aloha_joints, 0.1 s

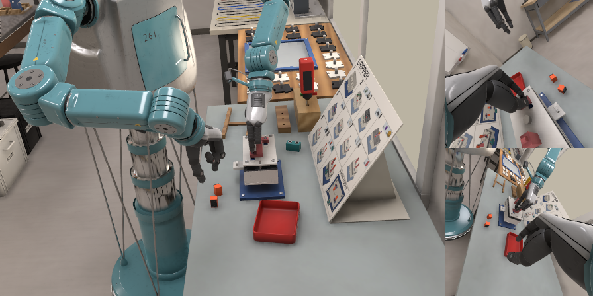R joints 60 57 -57 79 108 -78 -74, 467 -319 1017, 0 1 -100, 5 100 1, 19, tips 15 23 124, 15 70 125, 7 44 74. L joints 86 12 -116 88 68 -25 33, 434 -70 938, -8 -7 -99, -49 87 -2, 2, tips 17 -35 124, 16 -59 126, 7 -44 69. Torso joints 411. Base. Camera 999 -1039 1599, -48 71 -51, 85 52 -9
[1.506, 0.206, -2.028, 1.529, 1.180, -0.439, 0.570, 0.02, 0.017, -0.035, 0.124, 0.016, -0.059, 0.126, 0.007, -0.044, 0.069, 1.039, 0.997, -1.001, 1.383, 1.883, -1.358, -1.290, 0.19, 0.015, 0.023, 0.124, 0.015, 0.070, 0.125, 0.007, 0.044, 0.074, 0.411, 0.000, 0.000, 0.000]

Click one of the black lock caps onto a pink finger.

[1.502, 0.202, -2.026, 1.525, 1.162, -0.442, 0.579, 0.00, 0.016, -0.039, 0.123, 0.017, -0.055, 0.125, 0.007, -0.044, 0.069, 1.039, 0.997, -1.001, 1.382, 1.883, -1.358, -1.290, 0.20, 0.015, 0.024, 0.124, 0.015, 0.070, 0.125, 0.007, 0.044, 0.074, 0.410, 0.000, 0.000, 0.000]
